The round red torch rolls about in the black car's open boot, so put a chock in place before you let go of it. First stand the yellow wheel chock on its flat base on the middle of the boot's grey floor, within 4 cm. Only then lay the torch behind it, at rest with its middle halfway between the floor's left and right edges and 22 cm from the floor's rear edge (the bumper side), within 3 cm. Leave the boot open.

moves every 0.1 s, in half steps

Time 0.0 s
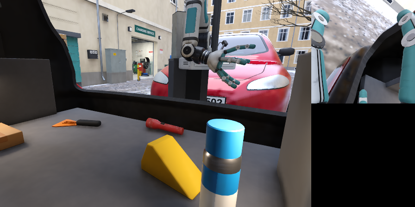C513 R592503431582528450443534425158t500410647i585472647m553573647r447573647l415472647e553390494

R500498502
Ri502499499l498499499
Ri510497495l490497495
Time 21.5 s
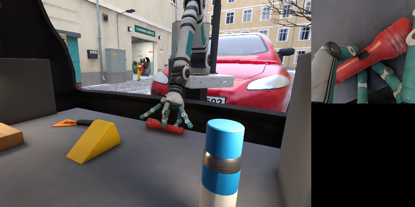C513 R511563416474584453542554573033t500474647i609465632m515518645r485518645l390464632e549423492

R500506502m498500502r502499502
R500506502m498500501r500503501
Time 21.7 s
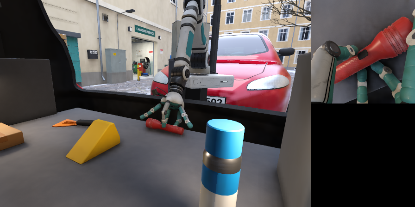C513 R511563416474584453542554573031t500472647i609465632m514516646r486516646l390464632e549423492

Rm497499501
R500506500m497499501r499505501
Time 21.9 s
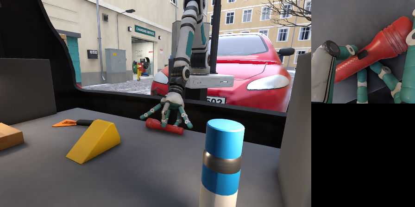C513 R511564416474584453542554573030t500472647i609465632m512515646r486516645l390464632e549423492

Rt500502499m500503501r501503501
Rt500509496i502499498m498499498r504498499l499500499
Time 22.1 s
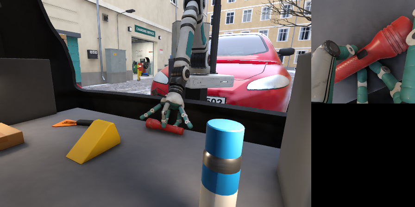C513 R511564416474584452542554573029t500472647i609465632m512515646r486516645l390464632e549423492

Rt500516493i499500501m495495496r507493497l502501501
Rt500519491i496501503m492491494r508491495l505502504
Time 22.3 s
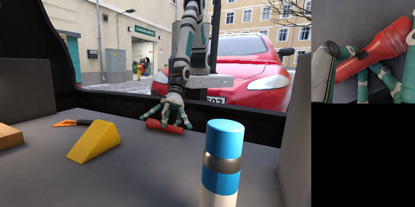C513 R511564416473584452542554573026t500474646i608465633m511514645r488515644l393465635e549423492

Ri494502505r506491495l505502504
R500500504i494502505l504501503
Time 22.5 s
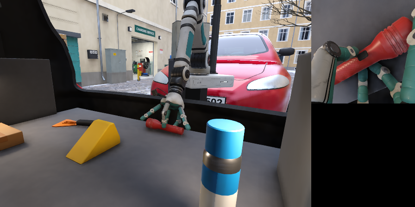C513 R511564416473584452542555573025t500475646i605466636m511514644r489515644l399467639e549423491

R498484504502500500500i494502505
R490462503502502500500i496501503m495490495l501500500
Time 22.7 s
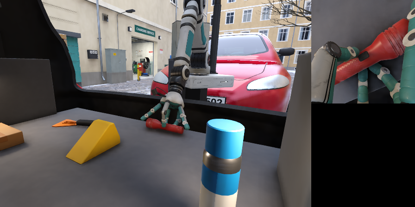C513 R511562416473584453542554573026t500476646i602467639m510516645r488516645l401468640e549423492

R462446494t500515492m495488493r506489494
R433442488
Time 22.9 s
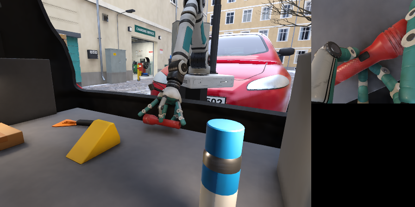C513 R506556415473584453542554573026t500476646i601467640m510516645r488516645l404469643e550420495

R412458480500500498500
R400476474
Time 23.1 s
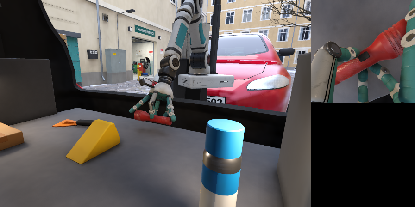C513 R496553412474585454543553573026t500476646i600467640m510516645r488516645l405469643e547420497

R396494470
R397500468t500514493i499500500m496487493r506487493
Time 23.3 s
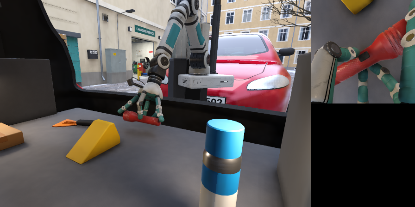C513 R485553408474585454543553573026t500476646i600467640m510516645r488516645l405469643e542424495

R401510467498498502500
R409518465
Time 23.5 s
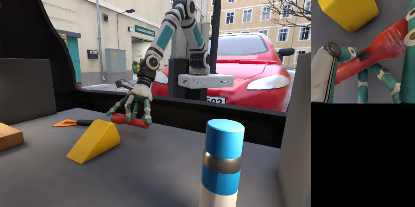C513 R474554404475585453542553573025t500476646i599468640m510516645r488516645l405469643e536429492

R435524470498498504500i496501502m496487493r505487493
R462524476i494502503
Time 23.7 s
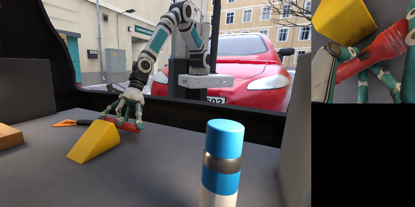C513 R468557401474584453541554573025t500476646i597468641m510516645r488516645l405469643e531434490

R485514489
R496502498i495502503m497486493
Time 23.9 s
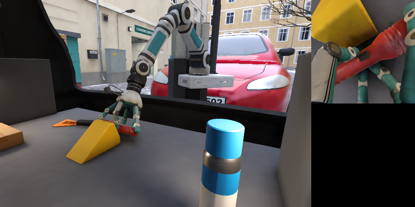C513 R466559399474584452541554573025t500476646i594469643m510515645r488516645l405469643e530437488

Ri495502503
R502496502500500500500
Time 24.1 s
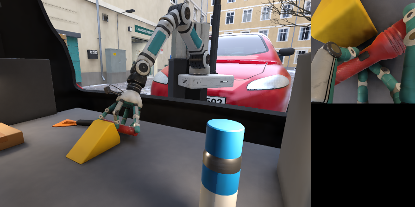C513 R466559400474584452541554573025t500476646i593470643m510515645r488515645l405469643e530437488

hold
hold
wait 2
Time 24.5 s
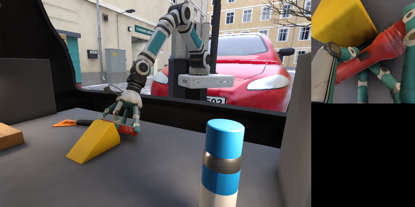C513 R466559400474584452541554573025t500476646i593470643m510515645r488515645l405469643e530437488

hold
R504496502
Ri497501501m498485493r505487493
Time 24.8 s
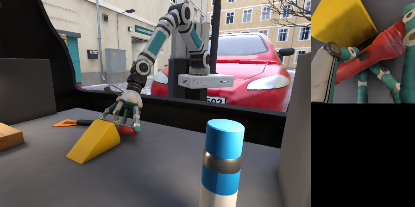C513 R467559400474584452541554573025t500476646i593470643m510515645r488515645l405469643e530437488

hold
hold
R500510500i496501502
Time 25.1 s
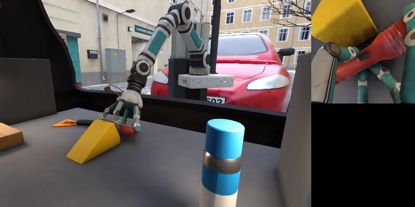C513 R467559400474584452541554573025t500476646i593470643m510515645r488515645l405469643e530437488

R498522498
R498526498
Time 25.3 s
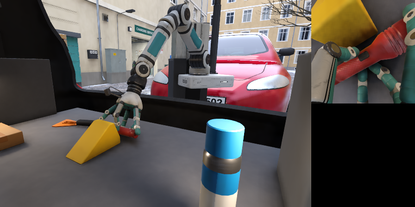C513 R467562399474584453541554573025t500476646i593469643m510515645r488515645l405469643e529439487

R500516500
R502508502
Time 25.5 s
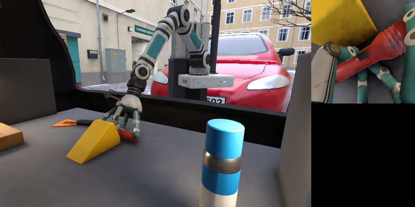C513 R466563399474584452541554573025t500475646i593468643m510514645r488514645l405469643e528440486

Rm500487493r504489493
hold
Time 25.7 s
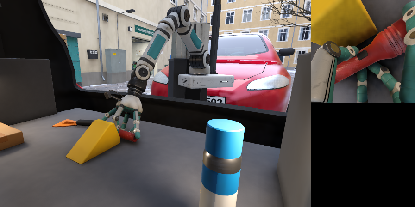C513 R466564399473584452540555573025t500474647i593467643m510513644r488513644l405469643e528440486

hold
R502500502t500509497i498502501m500494498r502495498l498499499
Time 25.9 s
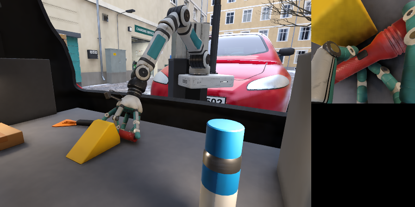C513 R466564399473584452540555573025t500474647i593467643m510513644r487513644l405469643e528440486

R502498502t500500501i499500500m500500501r500500501l499500500
R500496502t500499500i499500500
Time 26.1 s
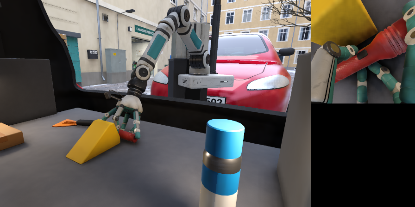C513 R466564399473584452540555573026t500473648i593467642m510514644r487514645l405469643e528440486

Ri500500501m501500500r500501500
R500496502t500500499i500501501m501500499r499500499
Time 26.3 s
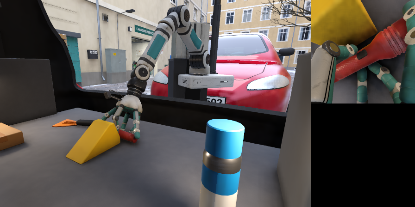C513 R466564399474584453541554573028t500471648i594466642m510514645r487515645l406470644e528440486

Rt500500499i501501500m502501499r499501499l498499499
R502494502t500496499i503501498m505506500r496506500l495498496
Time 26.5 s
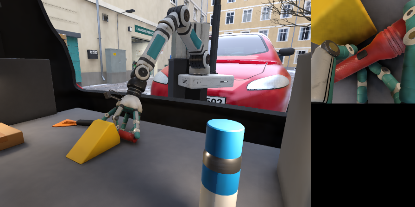C513 R466564399474584453541554573030t500471647i595467642m511515644r486515644l405469643e528440486

R502490502t500491499i510499494m510513502r494510502l490497493
R505474511t500490500i514497490m511515502r493513502l486495490
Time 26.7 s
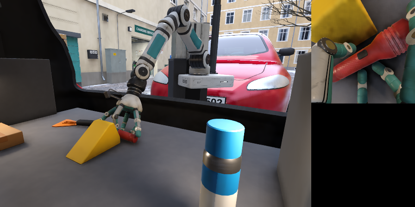C513 R466562399474584452541554573044t500465646i600466639m517522645r483521645l400468640e529440486

R510454519t500490500i512497491m509513502r492513502l487496490
R517430530t500490500i509498493m508511501r492512501
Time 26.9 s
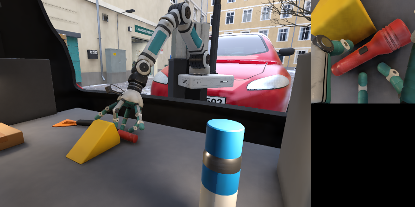C513 R468557401474584452541554573061t500459647i608464633m522530646r478529647l392465634e530436489

R521416534498500500500t500489500m507510500r493511500
R523408538498500502500t500489500i503499497m507510500r493511500l496499496
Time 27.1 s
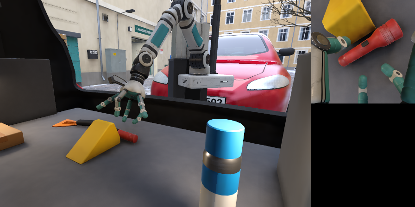C513 R470547405474583452541555573075t500452647i612464630m526536646r474536647l390465632e533429494

R523406538498500502500t500489500i501500499m507510500r493510500l497499497
R521406536496500502500i501500499r494508500l497499497
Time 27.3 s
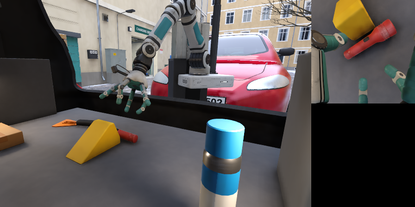C513 R472537409473583451540557572089t500446647i612464630m530542646r470542647l390464632e538422500

R519412534496500502500t500496500l496499496
R515430530498500502500t500499500m502502500
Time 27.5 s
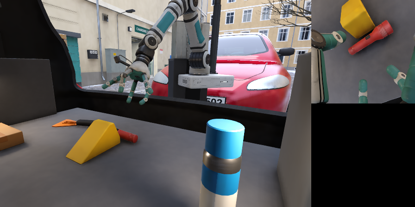C513 R474528413472581449540558571095t500444647i612464629m532544646r468545647l389464631e542417506

R512450521498500502500
R507472511m501501500
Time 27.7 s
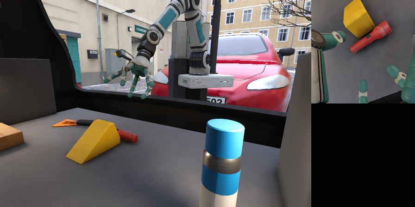C513 R475524414471581449539559571096t500444647i612464629m533544646r467545647l389464631e545414509

R502490504
hold
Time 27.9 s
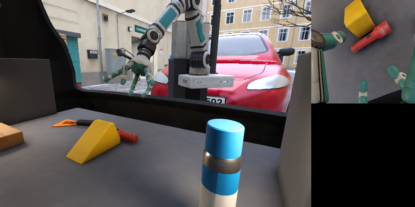C513 R475524415472581449540559571096t500444647i612464629m533545646r467545647l389464631e546414510

hold
hold
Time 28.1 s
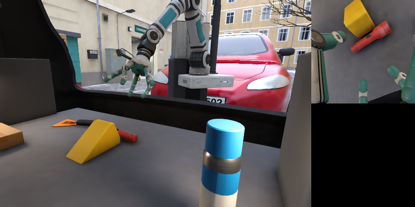C513 R475524415472581449540559571096t500444647i612464629m533545646r467545647l389464631e546414510

hold
hold
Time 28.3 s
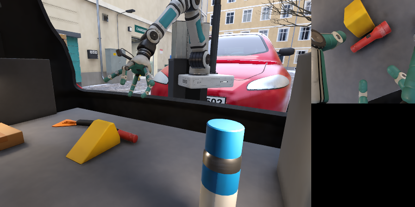C513 R475524415472581449540559571096t500444647i612464629m533545646r467545647l389464631e546414510

hold
hold
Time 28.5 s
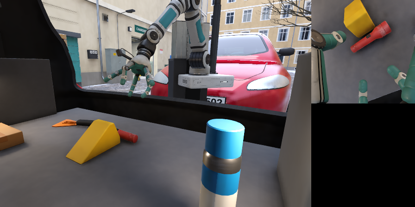C513 R475524415472581449540559571096t500444647i612464629m533545646r467545647l389464631e546414510

hold
hold
